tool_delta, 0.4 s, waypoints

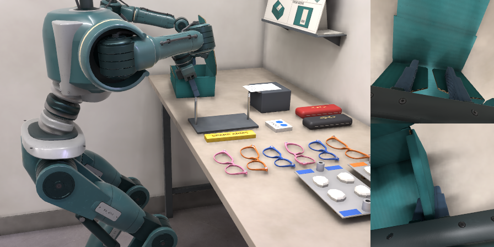R 36 466 1535, 33 94 3, 11 -1 -99, 9. L 5 444 1771, 11 99 1, 99 -11 11, 50. Base. Camera 484, 0 36 93, 100 1 0

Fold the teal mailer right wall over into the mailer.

R501498502500500500495 L501501503500500500500 B500500500
